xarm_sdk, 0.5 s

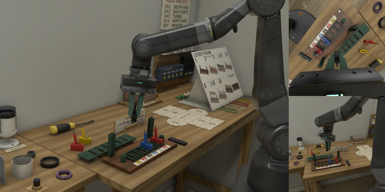R 513 128 128, 4 6 -100, 82 56 7, 15. Base. Camera 104 1080 486, 36 -89 -28, -92 -39 8
arm.set_servo_cartesian([513.4, 128.1, 128.1, 176.0, -1.7, 124.6])
arm.set_gripper_position(114)
base.move(0.0, 0.0, 0.0)

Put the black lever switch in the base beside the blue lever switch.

arm.set_servo_cartesian([478.6, 157.2, 116.9, 181.2, -9.8, 146.8])
arm.set_gripper_position(0)
base.move(0.0, 0.1, 0.0)
